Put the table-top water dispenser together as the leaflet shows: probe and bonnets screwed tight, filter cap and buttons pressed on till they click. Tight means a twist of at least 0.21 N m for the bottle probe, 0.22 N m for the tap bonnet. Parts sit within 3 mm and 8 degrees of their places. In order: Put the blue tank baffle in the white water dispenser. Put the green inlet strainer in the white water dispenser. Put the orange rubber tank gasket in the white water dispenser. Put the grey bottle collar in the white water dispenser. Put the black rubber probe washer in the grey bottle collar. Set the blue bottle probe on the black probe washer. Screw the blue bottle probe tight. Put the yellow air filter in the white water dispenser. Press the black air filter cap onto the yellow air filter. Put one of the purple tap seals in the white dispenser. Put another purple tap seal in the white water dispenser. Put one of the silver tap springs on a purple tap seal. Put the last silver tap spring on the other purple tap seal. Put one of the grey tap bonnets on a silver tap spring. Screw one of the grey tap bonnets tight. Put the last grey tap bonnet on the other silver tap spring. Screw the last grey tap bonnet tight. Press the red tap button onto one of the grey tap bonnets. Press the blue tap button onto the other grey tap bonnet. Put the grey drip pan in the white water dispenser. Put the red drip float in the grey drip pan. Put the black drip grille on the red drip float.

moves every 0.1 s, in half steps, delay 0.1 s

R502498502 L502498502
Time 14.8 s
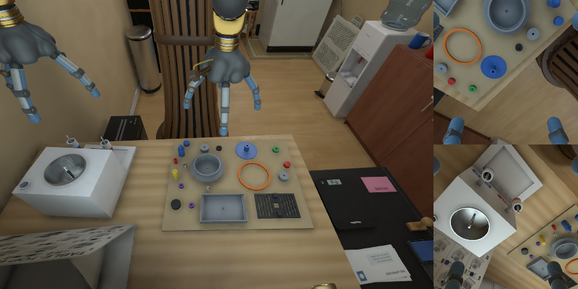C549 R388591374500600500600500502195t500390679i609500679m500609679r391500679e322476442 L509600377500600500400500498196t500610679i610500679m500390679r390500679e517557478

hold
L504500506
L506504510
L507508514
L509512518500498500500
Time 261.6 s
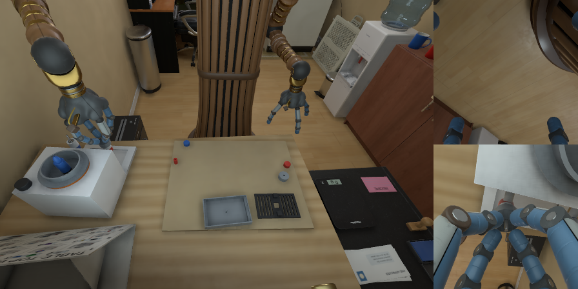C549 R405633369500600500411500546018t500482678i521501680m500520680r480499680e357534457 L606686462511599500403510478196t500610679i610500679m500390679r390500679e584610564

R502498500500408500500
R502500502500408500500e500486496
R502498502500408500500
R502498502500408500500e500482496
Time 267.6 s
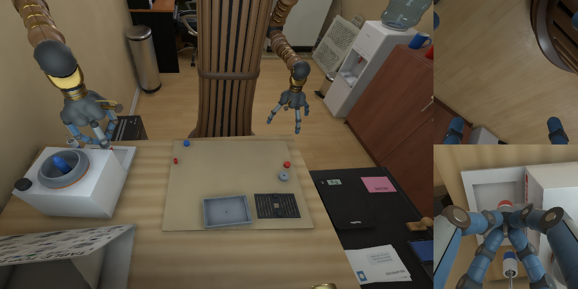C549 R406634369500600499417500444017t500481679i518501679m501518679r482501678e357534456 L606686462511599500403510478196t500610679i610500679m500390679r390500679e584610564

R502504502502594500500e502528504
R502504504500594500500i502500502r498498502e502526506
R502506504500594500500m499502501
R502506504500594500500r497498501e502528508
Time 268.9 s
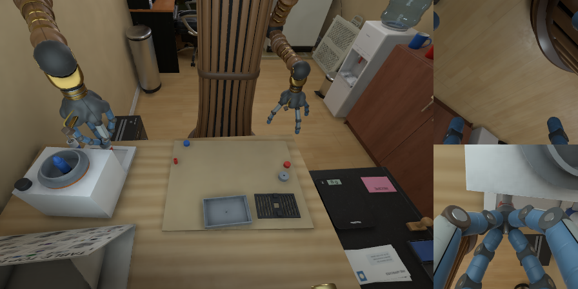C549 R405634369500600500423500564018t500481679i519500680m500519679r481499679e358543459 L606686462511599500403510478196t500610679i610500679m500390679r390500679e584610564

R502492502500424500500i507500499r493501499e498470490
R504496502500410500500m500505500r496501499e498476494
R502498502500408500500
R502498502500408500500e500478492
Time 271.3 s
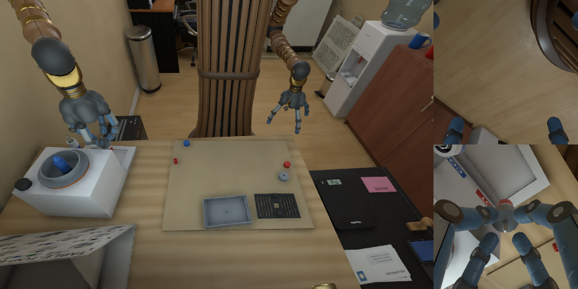C549 R405633369500600500597500523033t500474679i527500679m500527679r473500679e358521451 L606686462511599500403510478196t500610679i610500679m500390679r390500679e584609564

R502498502498410500500
R502500502500436500500
R502506502500474500500
R502508502
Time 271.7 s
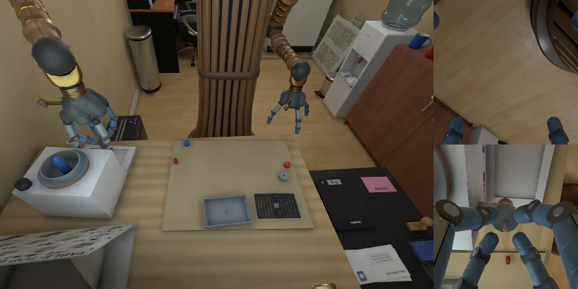C549 R406633369500600500565500576033t500474679i527500679m500527679r473500679e359519451 L606686462511599500403510478196t500610679i610500679m500390679r390500679e584609564

R502508502
R502504502
hold
Rt500501500i499500500m500499500r501500500
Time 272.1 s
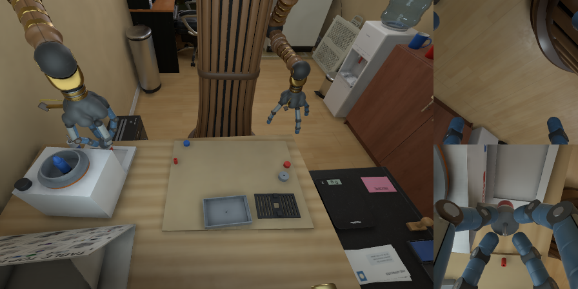C549 R405635369500600500564500577033t500474679i527500679m500527679r473500679e359521451 L606686462511599500403510478196t500610679i610500679m500390679r390500679e584609564

Rt500505500i495500500m500495500r505500500
hold
Rt500505500i495500500m500495500r505500500
Rt500505500i499500500m500499500r500501500
R502500502t500505500
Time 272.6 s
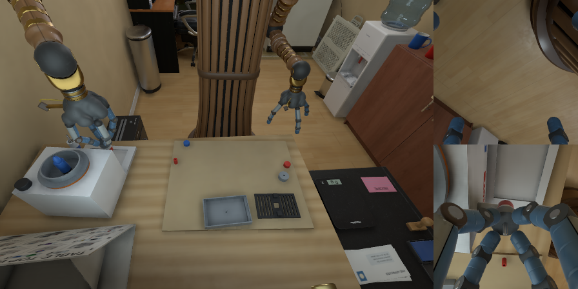C549 R405635369500600500564500577026t500477679i524500680m500523679r476500679e359520451 L606686462511599500403510478196t500610679i610500679m500390679r390500679e584609564

Rt500506499
Rt500506500r499500500
Rt500506500
R504504504t500505497i491500496m500491496r508500496
R504508504502502500500t500512491i480500489m500480489r519500490
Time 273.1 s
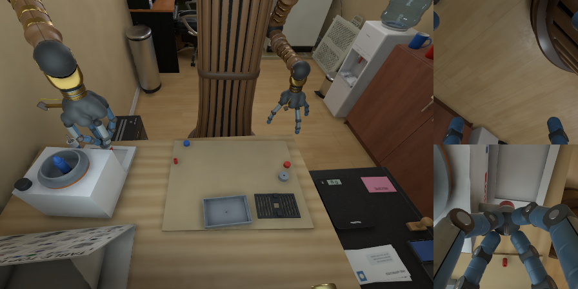C549 R405635368500600499564501577021t500483680i523500679m500523680r476500679e359520451 L606686462511599500403510478196t500610679i610500679m500390679r390500679e584609564

R504510504502528500500t500519487i472500483m500470482r528500484
R504510504500566500500t500520487i471500482m500470481r527500483e500512500
R502510504500588500500e498510504
R502510504500594500500e498518504
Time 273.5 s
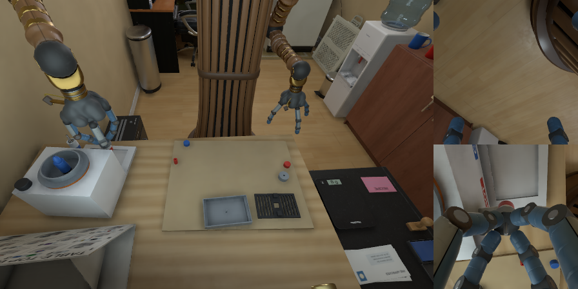C549 R405635369500600500585501552021t500482679i521500678m499522679r483499675e359521451 L606686462511599500403510478196t500610679i610500679m500390679r390500679e584610564

R504508500500596500500r515500491e498520504
R504508500500594498500e498522506
R502508500500594498500e498520506
R502508500500594500500e498518506
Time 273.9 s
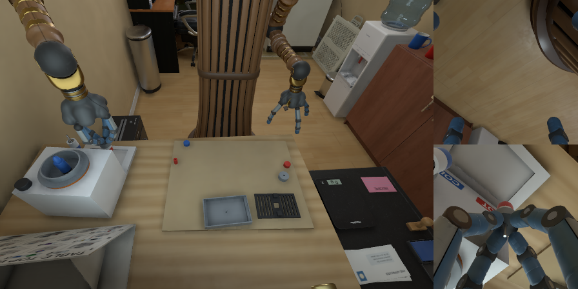C549 R405635369500600500599500483020t500482679i520501678m496522679r488501673e358524452 L606686462511599500403510478196t500610679i610500679m500390679r390500679e584610564

R502508500498594500500e498522508
R502508500498594500500e498522508
R500508500498594500500e498526510
R500508500498594500500e498524510
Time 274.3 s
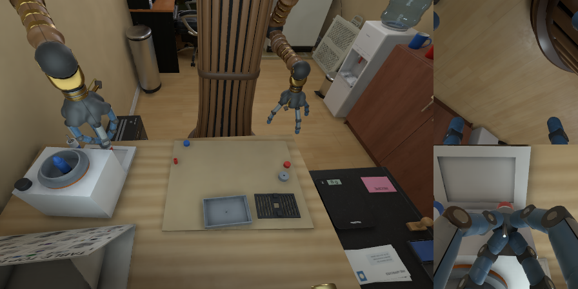C549 R406635369500600501563501422020t500482679i519501678m496522679r488503673e358527452 L606686462511599500403510478196t500610679i610500679m500390679r390500679e584610564

R500508500498594500500e498522510
R498508502498594500500e498524512
R498508502498596502500e498524512
R498508502498596502500e497528514
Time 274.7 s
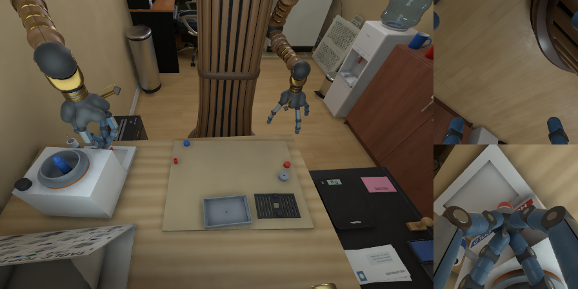C549 R406635369501600501496501400020t500482679i519501678m496522679r489505672e358531454 L606686462511599500403510478196t500610679i610500679m500390679r390500679e584610564

R498508504498594502500e497526514
R498508504498594502500e500526510
R500508506498594502500e500528512
R500508506500596502500e500528512
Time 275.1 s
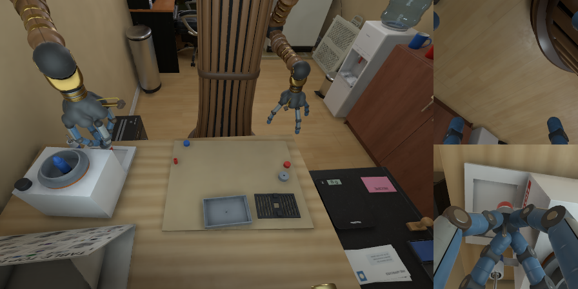C549 R406635368501600500431501427020t500482679i520500678m497522679r491506671e358536456 L606686462511599500403510478196t500610679i610500679m500390679r390500679e584610564

R502508504500596502500e502526506
R502508506500594502500e502526508
R502508506502568502500
R502508506502530502500
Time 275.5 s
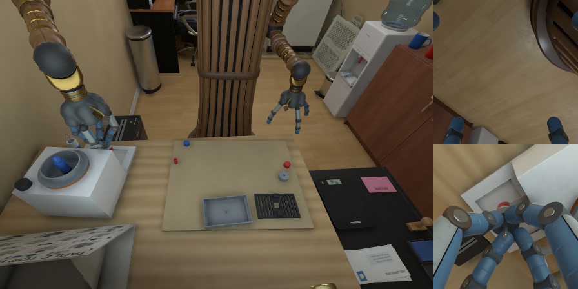C549 R406635368501600499401501486020t500482679i519491678m508522678r493508670e357541458 L606686462511599500403510478196t500610679i610500679m500390679r390500679e584610564

hold
hold
R500506506502532502500
R500506506502562502500
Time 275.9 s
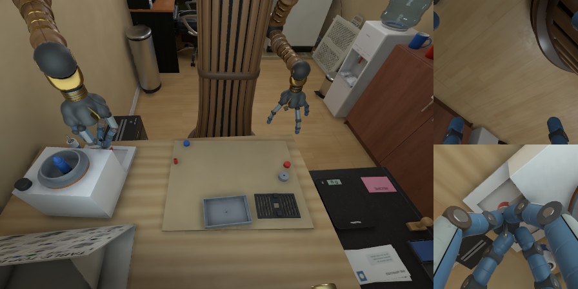C549 R406635368501600499400501495020t500482679i519490677m509521678r493509670e358542458 L606686462511599500403510478196t500610679i610500679m500390679r390500679e584610564

R500506506502570502500e504522502
R500506506502566502500
R500506506502542502500
R500504506502518502500
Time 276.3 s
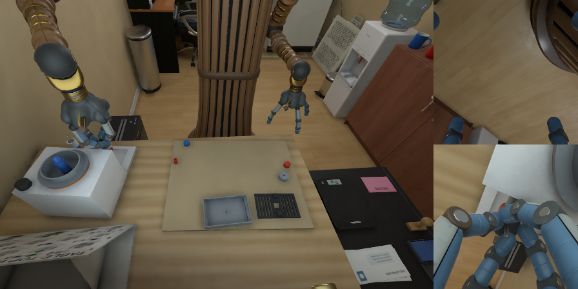C549 R406636368501600499409501541015t500484677i516486676m517519677r494512669e358546460 L606686462511599500403510478196t500610679i610500679m500390679r390500679e584609564

hold
hold
R502498502500500500500
hold
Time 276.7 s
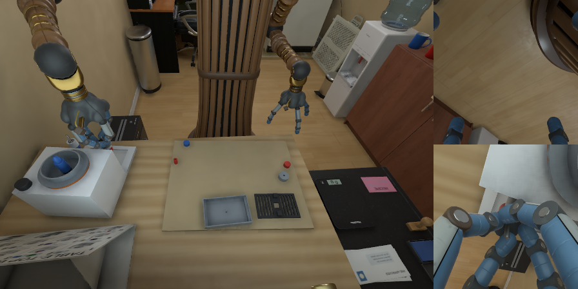C549 R406636368501600499410502543015t500484677i515486676m517519677r494512669e358548460 L606686462511599500403510478196t500610679i610500679m500390679r390500679e584609564

Ri479513486m484474484
Ri488503492
R504498502500500500500
hold
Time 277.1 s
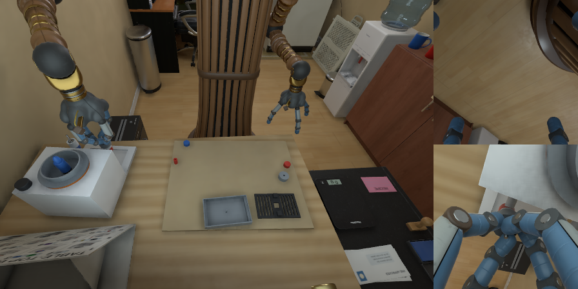C549 R406636368503600498410503543015t500484678i507497671m516519676r494511669e358548461 L606686462511599500403510478196t500610679i610500679m500390679r390500679e584609564

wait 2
Rm487475484r509492494
Rt500515491i491503494m487477487r506492496
Rt500504496i503503501m487489494r496492503
Rt500493500i515503506m487503500r483492508
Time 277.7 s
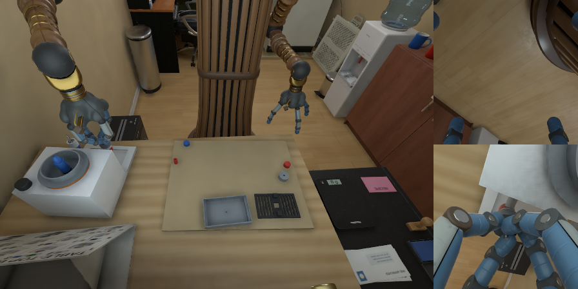C549 R406636368503600498409503542015t500484678i507497671m516519676r494511669e358548461 L606686462511599500403510478196t500610679i610500679m500390679r390500679e584609564

Rt500489501i519503507m487508502r480492509
Rt500489502i518501507m487510503r479492509
R506498504t500494501i510500503m489508502r487494504
Rm491505501r489494504
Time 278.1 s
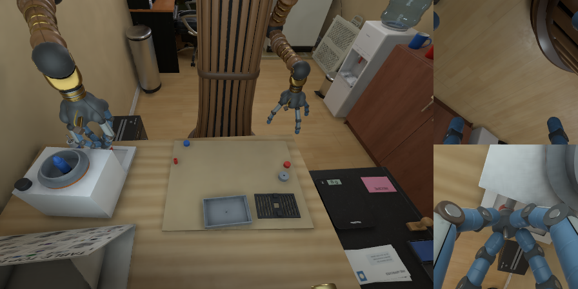C549 R406635368503600498410503542032t500474678i523500678m505526678r479504676e358548461 L606686462511599500403510478196t500610679i610500679m500390679r390500679e584609564

Rt500501500i501500500m496501500r490494503
R500492504502502504500m499498500r497498501
R500474508504504506500r503501499
R500460506i499500500m502498500r505502499
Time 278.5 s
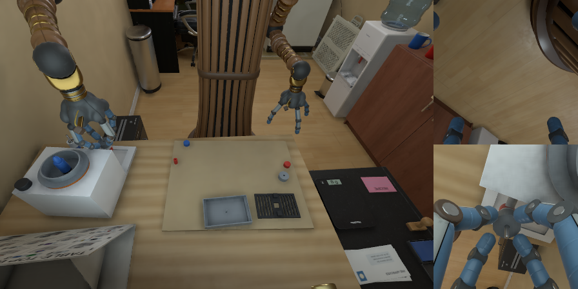C549 R406635368501600499410502543036t500473679i527500679m498529679r468498680e358547460 L606686462511599500403510478196t500610679i610500679m500390679r390500679e584609564

R502450504
R502458502e496478500
Re498486498
R502496502
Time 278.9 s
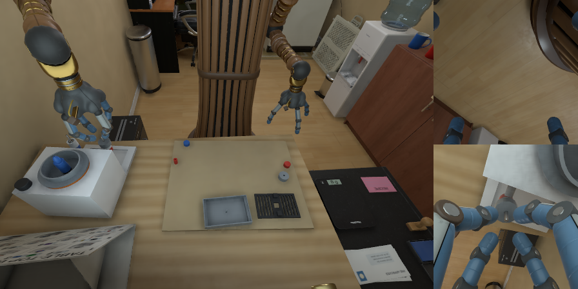C549 R406626369500600500410500544034t500473679i527500679m500527679r473500679e357542460 L606686462511599500403510478196t500610679i610500679m500390679r390500679e584609564

hold
hold
R512492500
R530484499t500499500i501500500
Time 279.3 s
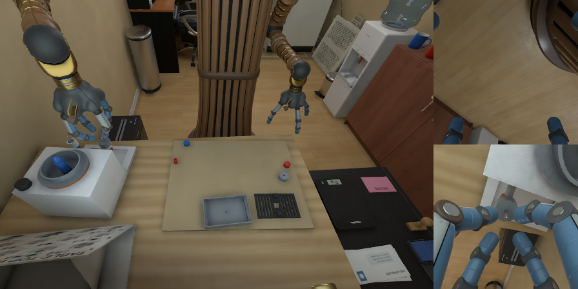C549 R406626369500600500410500544034t500473679i526500679m500527679r473500679e357542460 L606686462511599500403510478196t500610679i610500679m500390679r390500679e584609564

R554484498500496500500t500494500i506500500m500506500r494500500
R580492497500488500500t500489500i511500500m500511500r489500500e514500457
R596500496500482500500m500510500e520504443
R604506496500480500500e527510435
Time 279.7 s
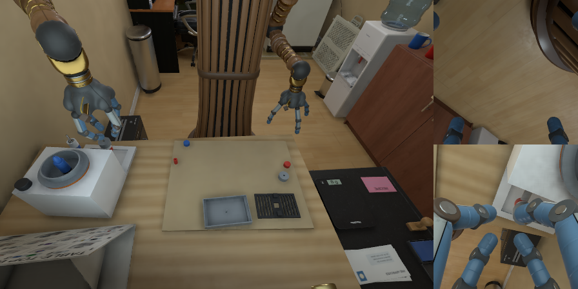C549 R417623368500600500409500540043t500468679i531500678m500531679r469500679e359542454 L606686462511599500403510478196t500610679i610500679m500390679r390500679e584609564

R606510496500478500500e531510431
R606510496500478500500e535516431
R606512496500478500500e541520430
R608514496500478498500e545516428
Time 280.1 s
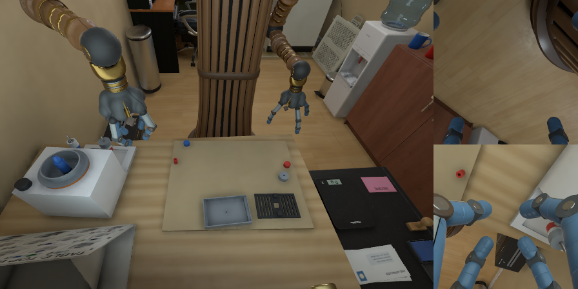C549 R440626367499600500403499525056t500463679i537500679m500538679r462500679e366544438 L606686462511599500403510478196t500610679i610500679m500390679r390500679e584609564

R606516496500478498500e549514428
R606518496500478500500e555518428
R606518496498478500500e561520430
R606518496498478500500e565520433
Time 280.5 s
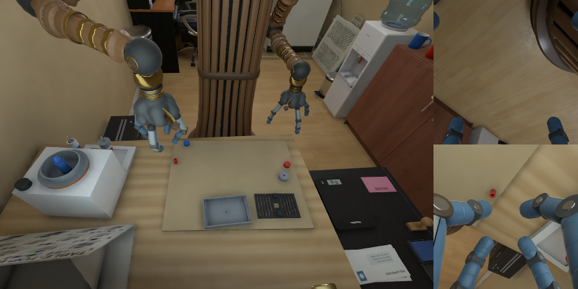C549 R463630365500600501400499508056t500462679i537500679m500538679r462500679e378547421 L606686462511599500403510478196t500610679i610500679m500390679r390500679e584609564

R604518496500478498500e569518435
R604518496500478498500e573516437
R604518496498478500500e577514439
R606520496498478500500e580516443
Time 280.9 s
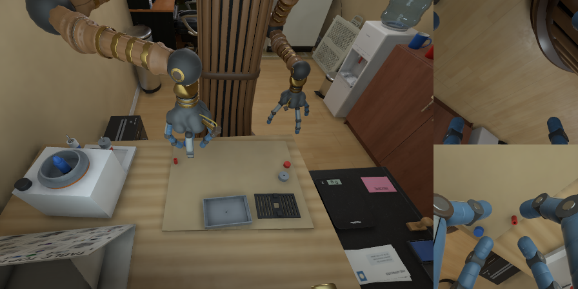C549 R487634364500600501400500491056t500462679i537500679m500538679r462500679e393551406 L606686462511599500403510478196t500610679i610500679m500390679r390500679e584609564

R606520496498478498500e584520449
R604520496500478498500e586516453
R604522496500478498500e592514456
R604522496498478498500e590512462
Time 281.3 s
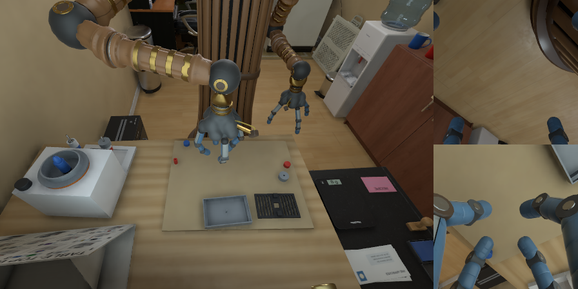C549 R510639363499600501403500474056t500462679i537500679m500538679r462500679e413555394 L606686462511599500403510478196t500610679i610500679m500390679r390500679e584609564

R602522496498478498500e593512466
R602522496498478500500e593512472
R602524496498478498500e597512476
R602526496498478498500e599512482
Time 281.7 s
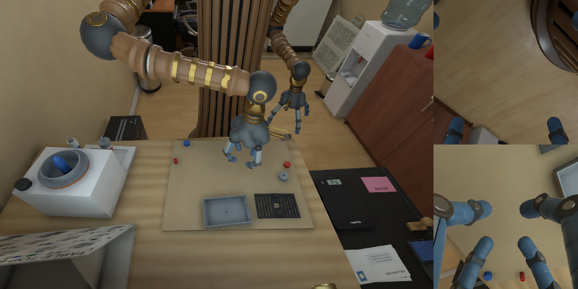C549 R533645361499600501409500458056t500462679i537500679m500538679r462500679e435557386 L606686462511599500403510478196t500610679i610500679m500390679r390500679e584609565

R600526496498478498500e599514488
R600526496498478498500e600510492
R596526496498480498500e598512498
R590526496498486498500e592512504
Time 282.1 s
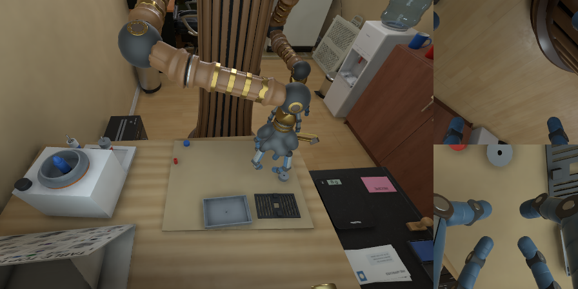C549 R556651360499600501418500443056t500462679i537500679m500538679r462500679e458559383 L606686462511599500403510478196t500610679i610500679m500390679r390500679e584609565

R574526497498492498500e580512507
R552524498e558510508
R528516497
R508504498
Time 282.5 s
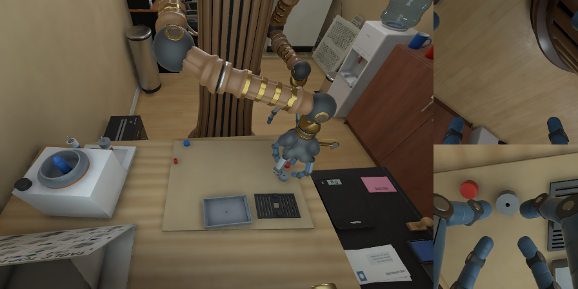C549 R574657359499600501423500437056t500462679i537500679m500538679r462500679e476562384 L606686462510599500403510478196t500610679i610500679m500390679r390500679e584609565

hold
hold
hold
hold
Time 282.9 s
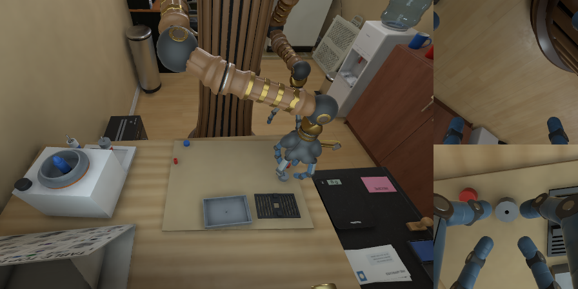C549 R575658359500600501422500437056t500462679i537500679m500538679r462500679e477562384 L606686462510599500403510478196t500610679i610500679m500390679r390500679e584609565

hold
R494498500
hold
hold
hold
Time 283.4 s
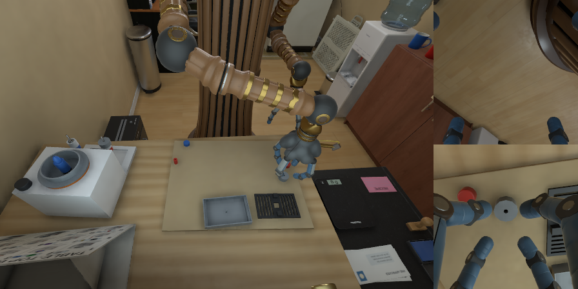C549 R574658359500600500422500437056t500462679i537500679m500538679r462500679e477562384 L606686462510599500403510478196t500610679i610500679m500390679r390500679e584609565

R500514502
R498528502
R498540502
R498546502
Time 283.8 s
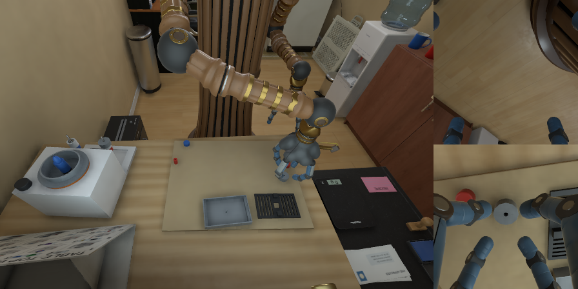C549 R575661359500600500422500437056t500462679i537500679m500538679r462500679e477564385 L606686462510599500403510478196t500610679i610500679m500390679r390500679e584609565

R498540502498500500500e510518508
R498528502e508508504
R498514502
hold
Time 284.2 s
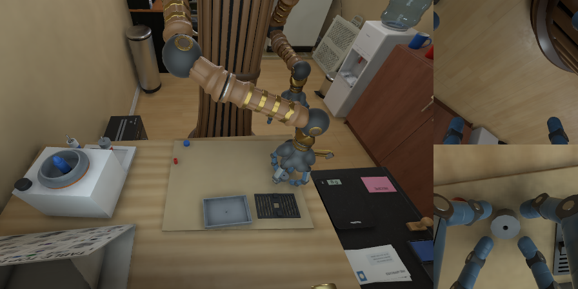C549 R574670358500600500422500437056t500462679i537500679m500538679r462500679e479568387 L606686462510599500403510478196t500610679i610500679m500390679r390500679e584609565

hold
Rt500503500i498500500m500497500r503500500
Rt500505500i495500500m500495500r505500500
Rt500505500m500495500r505500500
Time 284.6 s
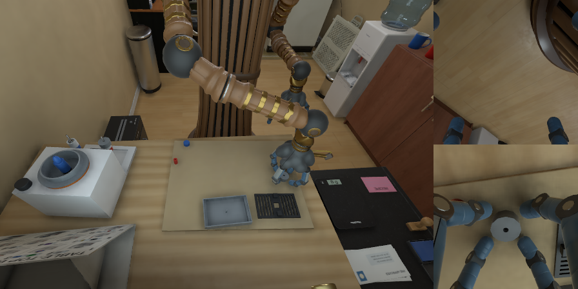C549 R574671359500600500422500437053t500464679i537500679m500537679r463500679e480568387 L606686462510599500403510478196t500610679i610500679m500390679r390500679e584609565

Rt500505500i495500500m500495500r506500500
Rt500505500i495500500m500494500r506500500
Rt500505500i495500500r506500500
Rt500505500i495500500m500494500r506500500
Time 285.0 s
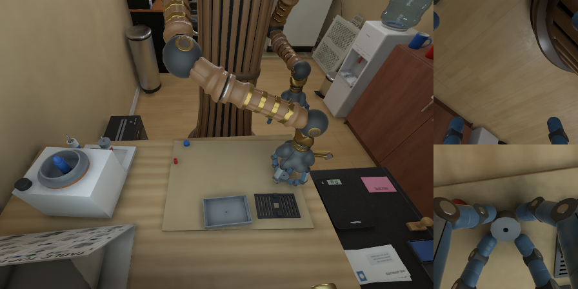C549 R574671359500600500422500437040t500470679i531500679m500530679r470500679e479568387 L606686462510599500403510478196t500610679i610500679m500390679r390500679e584609565

Rt500505500i495500500m500494500r506500500
Rt500500499i495500500m500499500r501500500
Rt500503498i495500498m500494497r506500497
Rt500508496i488500494m500487493r513500493
Rt500512494i484500490m500482490r519500490
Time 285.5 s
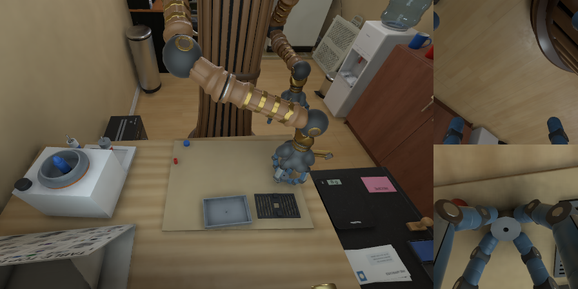C549 R574671358500600500422500437036t500472679i527500680m500528680r472500680e479568387 L606686462510599500403510478196t500610679i610500679m500390679r390500679e584609565

Rt500510496i487500493m500486493r515501493
R496494502
R488480504m500487494
R476464503r514500493
